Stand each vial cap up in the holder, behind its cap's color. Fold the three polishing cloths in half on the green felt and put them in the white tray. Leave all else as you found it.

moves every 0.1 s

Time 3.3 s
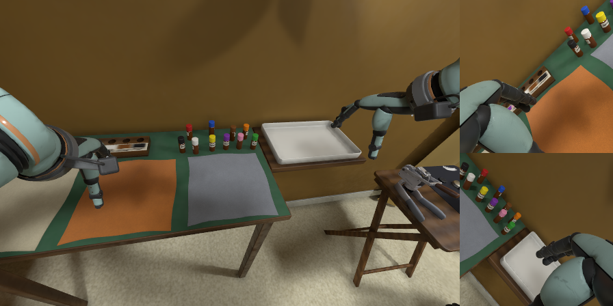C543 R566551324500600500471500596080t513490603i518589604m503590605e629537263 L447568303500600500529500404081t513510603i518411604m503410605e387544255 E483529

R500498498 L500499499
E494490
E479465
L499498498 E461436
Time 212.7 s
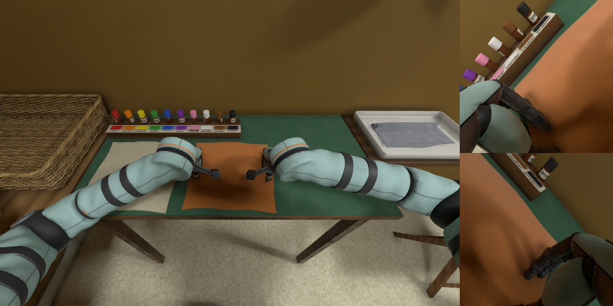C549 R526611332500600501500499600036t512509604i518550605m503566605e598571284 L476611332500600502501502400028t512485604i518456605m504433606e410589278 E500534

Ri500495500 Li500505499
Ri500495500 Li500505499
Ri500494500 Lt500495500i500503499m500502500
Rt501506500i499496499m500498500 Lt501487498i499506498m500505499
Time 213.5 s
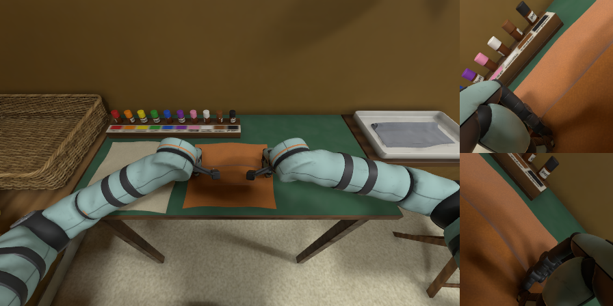C549 R526612332500600501500499600005t513528602i518535601m503558604e598571284 L476612332500600501501501400006t513472603i517465603m504441604e410589278 E500534

Rt501512497i499494499m500495499 Lt502487496m500506500
R500500499m500494499 Lt502486495m500505499
R500501499t502510497i499491496m500494499 L500501499t502485495m500504499
Rt503511496i500490495m500495499 Lm500504499
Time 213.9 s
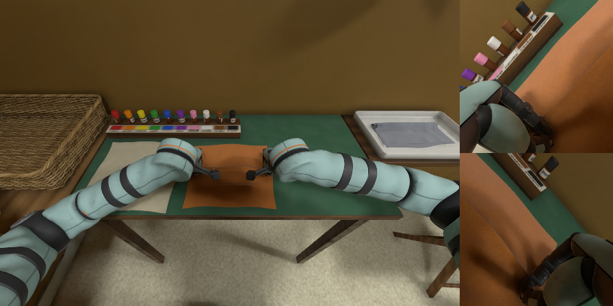C549 R526612332500600501500499600001t511530602i516535603m503552603e598571284 L476612332500600501501501400002t512470602i517465603m504446603e410589278 E500534

R500501499t503512497m500496500
Rt503512496m500497500 Lt503486495
R501502500t503512496m500497500 Lt503485495m500502500
R501502500t503513496m500496500
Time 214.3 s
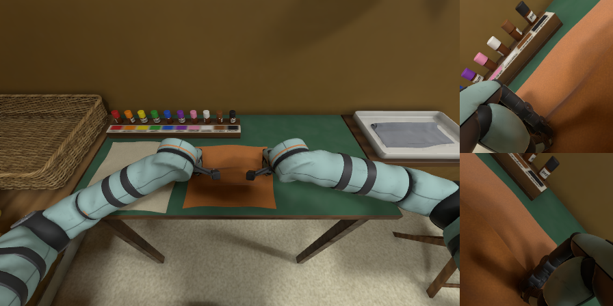C549 R526612332500600501500499600000t511531602i517535603m503549603e598571284 L476612332500600501501501400000t512469603i517464603m504449603e410589279 E500534

hold
Rt503514496
Rm500497499 Lm500501500
R501502500t504514495
Lt503485495
R501502500t504514494m501497499
Lm500501500
hold
Rm500497499 Lt503484494
R500500500t504514495 Lm500502500
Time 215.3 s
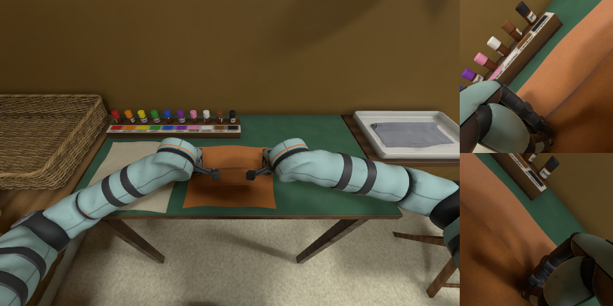C549 R526612332500600501500499600000t511532602i517535603m504547603e598571284 L476612332500600501501501400000t512469603i518464603m504450603e410589279 E500534

R500499500 L499499501500500500500
R500496500 L499496501
R501493499m500497499 L499493500
R500489499500500501500 L500489498500500500500
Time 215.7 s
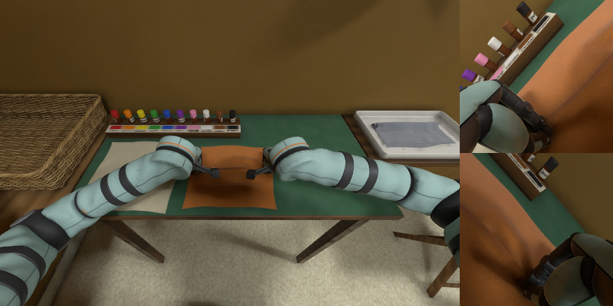C549 R527611331500600501500499600000t510534602i517535603m504546603e598570284 L475611332500600501501501400000t510466602i518464603m504452603e410588278 E500534

R500486498 L500486498
R500486498499500500500 L500486498
R500487499 L500486499
R499487500 L500487499
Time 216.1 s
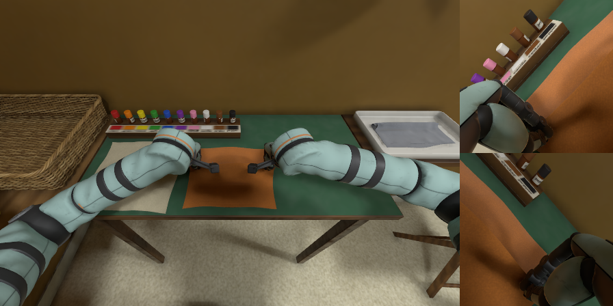C549 R527605332500600500500500600000t510534602i517535603m504546603e598567285 L475605332500600501501501400000t509464601i517465603m504451603e410586280 E500534

R499489499 L500489499499500500500
R500492499 L500492499
Lm500501499
hold
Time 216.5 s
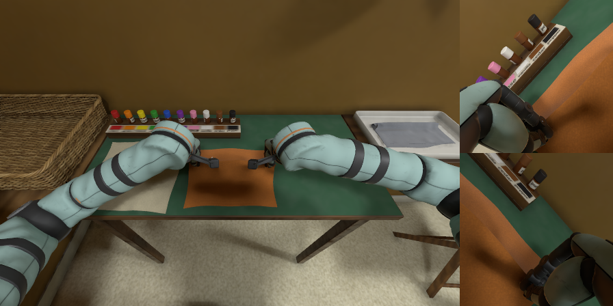C549 R527603332500600500500500600000t510534602i517535603m504546603e598565285 L475603332500600500501500400000t509463601i517465603m504451603e411585281 E500534

hold
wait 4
R500495498 L500496498
R500491497 L499492497
R500487496 L499487495
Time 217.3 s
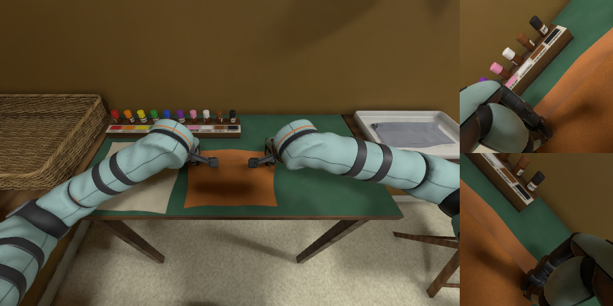C549 R527600331500600500500500600000t510534602i517535603m504546603e598564286 L475601331500600500501500400000t509463601i517465603m504451603e410584282 E500534

R500484494 L500484494
R500482493 L500482493
R500480492 L500480491
R501480489 L500480489
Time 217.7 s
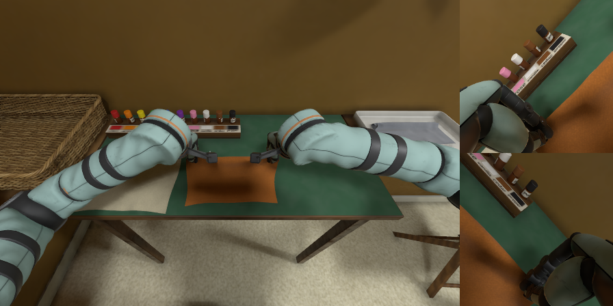C549 R527593328500600500500500600000t510534602i517535603m504546603e599560286 L475593328500600500501500400000t509463601i517465603m504451603e410580284 E500534

R501481488 L499480488
R500481486 L500481486
R500482485 L499483484
R500483484 L500484483
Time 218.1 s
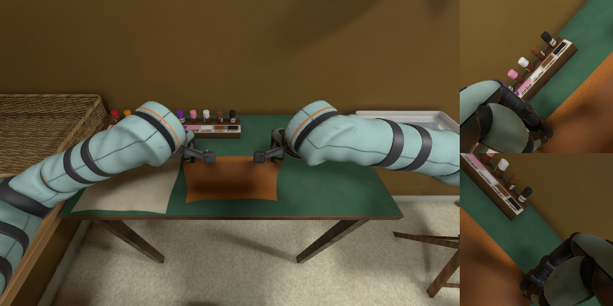C549 R527585322500600500500500600000t510534602i517535603m504546603e601553287 L475586322500600500501500400000t509463601i517465603m504451603e408572287 E500534

R499485486 L500485486
R500492498 L500491498e502497502
R500500511 L500498511
R500505518 L500504518
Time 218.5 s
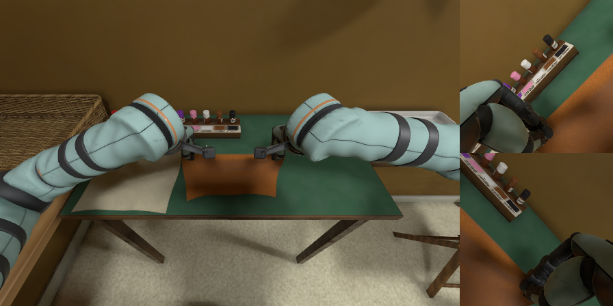C549 R527584324500600500500500600000t510534602i517535603m504546603e600551287 L475584324500600500501500400000t509463601i517465603m504451603e408569288 E500534

R500507519 L500507519
R500509517 L500509517
R500510516 L500510516
R500510516 L499511516e510519495
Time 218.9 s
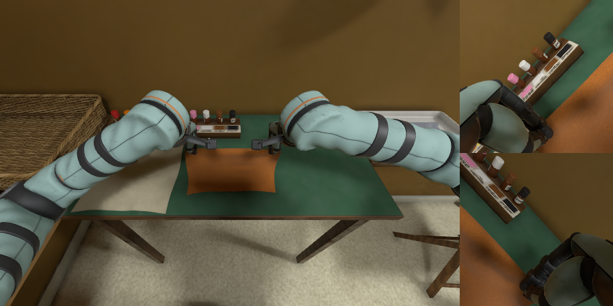C549 R527588332500600500500500600000t510534602i517535603m504546603e599555288 L475588332500600499501499400000t509463601i517465603m504451603e411575287 E500534

R500511516 L500512516
R500512516 L500512516
R500513515 L500513515
R500513514 L500513514
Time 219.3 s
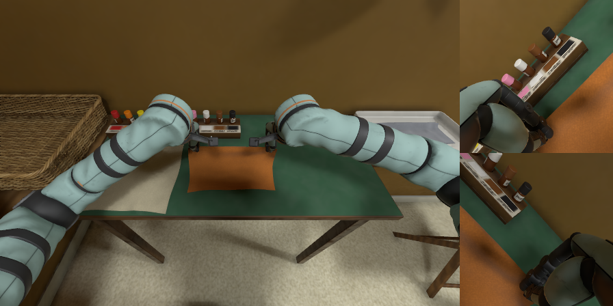C549 R527595339500600500500500600000t510534602i517535603m504546603e596560288 L475595339500600499501499400000t509463601i517465603m504451603e414581285 E500534

R500513513 L500513513
R500515512 L499514512
R500515512 L499515512
R500515511 L500515511
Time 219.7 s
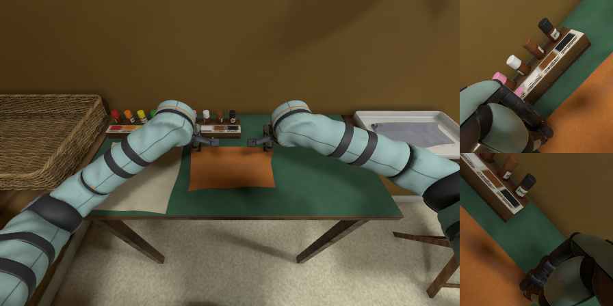C549 R527602345500600500500500600000t510534602i517535603m504546603e594565288 L475602345500600499501499400000t509463601i517465603m504451603e416583284 E500534

R500514509 L500514509
R500512507 L500512507
R500510506 L500510506501501500500
R500507504 L499507504
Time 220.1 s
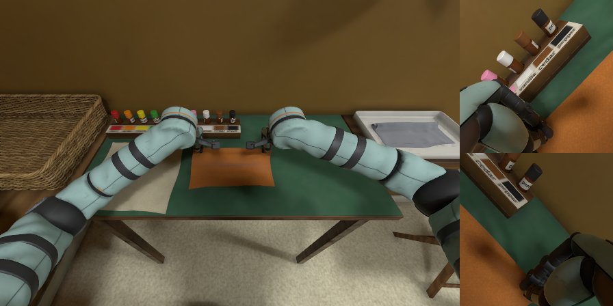C549 R527607349500600500500500600000t510534602i517535603m504546603e592568288 L475608349500600500500500400000t509463601i517465603m504451603e416585284 E500534

R500504502 L499505502
R500502500
hold
R500498499
hold
Lm500501500
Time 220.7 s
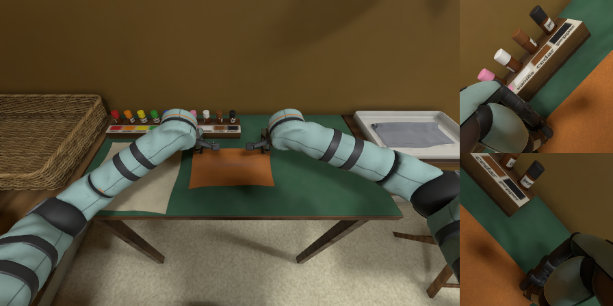C549 R527609349500600500500500600000t510534602i517535603m504546603e592569288 L475609349500600500500500400000t509463601i517465603m504451603e416586283 E500534

Rt504502499i500501500m500504501 Lt504499500i500498500m500495501
Rt503485503i501521504m500517503 Lt503517503i502480504m500485502
Rt503473503i502535503m500522502 Lt503529503i503464504m500479502
Rt502474502i501530502 Lt503528503i501470502m500482501
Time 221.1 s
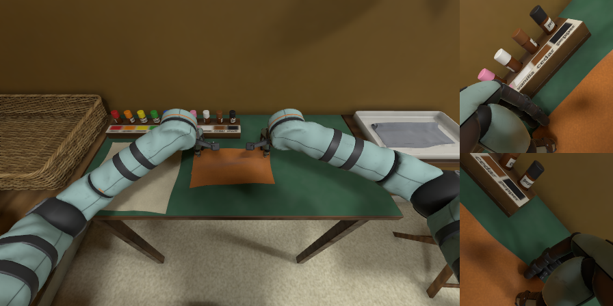C549 R527609349500600500500500600031t512518605i519559607m504563606e592569288 L475609349500600500500500400031t512481604i520441607m504435605e416586283 E500534

Ri499518499m500513500 Li499482499
Ri499508499 Li498492498
Rt500498500i499504499m500504500
hold
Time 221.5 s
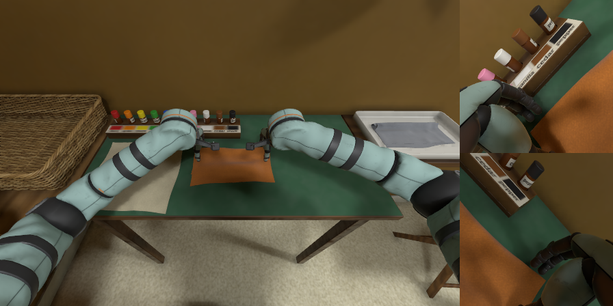C549 R527609349500600500500500600053t512507605i518572606m504572606e592569288 L475609349500600500500500400053t513493605i518428605m504428605e416586283 E500534

hold
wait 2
R499499502 L501499500500499500500
R498500506500500499500 L503500502
R497502508 L503501504
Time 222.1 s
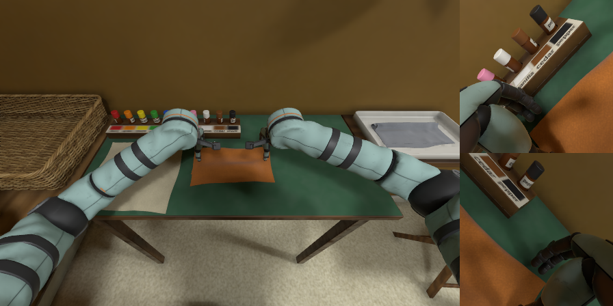C549 R526609351500600500500500600053t512507605i518572605m504572605e591569288 L476609350500600500501500400053t513494605i518428605m504428605e417585284 E500534

R498504508 L503502504
R499505505 L502502502
R499505501 L500501500
R500505499 L500502499
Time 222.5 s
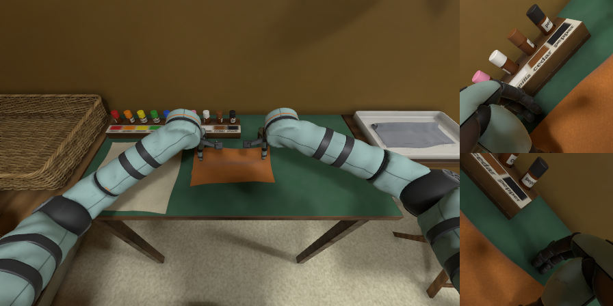C549 R526611354500600500500500600053t512506605i518572605m504572605e589570289 L476611351500600500501500400053t513494605i518428605m504428605e418586284 E500534

R500505498 L500502499
hold
R500503499 L500500500
R501502499 L500501500
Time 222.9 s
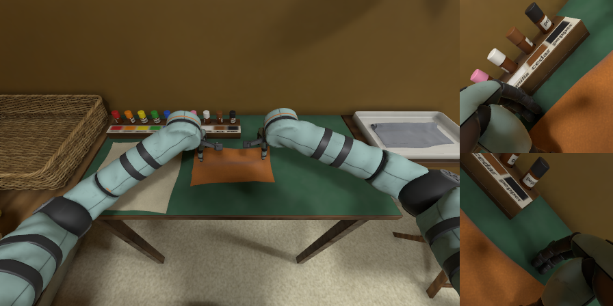C549 R526612354501600499500501600052t512507605i518572605m504572605e588570290 L476612352500600500501500400053t513494605i518428605m504428605e419586285 E500534

Rt502499500
R500501499 Lt500499499
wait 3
Rt501503500i500498500m500497500 Lt500495500i500503500m500503500
Rt501505500i500495500m500495500 Lt500493500i500506500m500505500
